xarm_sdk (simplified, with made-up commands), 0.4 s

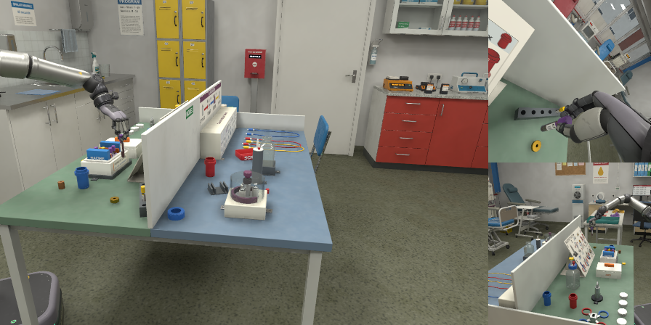R 554 -351 223, 1 0 -100, 58 -81 0, 8, tips 13 29 104, 20 49 105, 5 50 105, -9 36 47. Base. Camera 471 -1561 560, 39 85 -34, 91 -40 3
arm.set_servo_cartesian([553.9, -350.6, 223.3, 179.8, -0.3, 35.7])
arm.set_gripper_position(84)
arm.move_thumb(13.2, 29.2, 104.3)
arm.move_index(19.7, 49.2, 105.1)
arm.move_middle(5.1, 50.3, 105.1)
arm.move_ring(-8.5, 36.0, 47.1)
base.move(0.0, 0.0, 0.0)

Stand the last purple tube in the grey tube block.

arm.set_servo_cartesian([534.0, -270.7, 236.8, 179.9, -0.3, 30.0])
arm.set_gripper_position(0)
arm.move_thumb(14.2, 45.1, 98.5)
arm.move_index(18.9, 42.4, 103.2)
arm.move_middle(4.8, 41.2, 101.1)
arm.move_ring(-8.5, 36.1, 47.0)
